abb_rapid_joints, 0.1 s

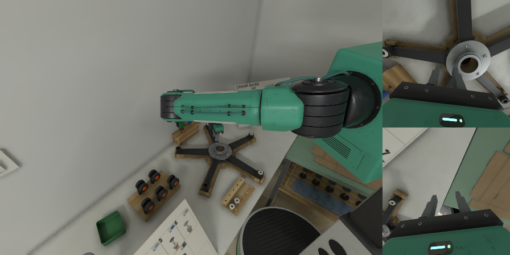R joints 73 48 -107 116 -115 69 102, 452 -207 167, 0 0 -100, -45 -89 0, 47. L joints 72 47 -109 96 70 -60 -40, 539 276 109, 2 1 -100, -99 13 -2, 31. Torso joints 806. Base. Camera -168 610 852, 74 -19 -65, -29 -95 -5
T_ROB_R: MoveAbsJ [72.8,47.6,-107.2,115.6,-114.9,69.3,101.6], vmax, fine, tool0;
T_ROB_R: g_MoveTo 47.2;
T_ROB_L: MoveAbsJ [71.7,46.7,-109.2,96.3,70.0,-59.9,-39.7], vmax, fine, tool0;
T_ROB_L: g_MoveTo 30.6;
Set_torso [806.4];
Set_base [0.0,0.0,0.0];

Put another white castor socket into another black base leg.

T_ROB_R: MoveAbsJ [72.8,47.5,-107.2,115.6,-114.9,69.3,101.6], vmax, fine, tool0;
T_ROB_L: MoveAbsJ [70.7,52.6,-111.6,107.2,63.7,-59.9,-35.8], vmax, fine, tool0;
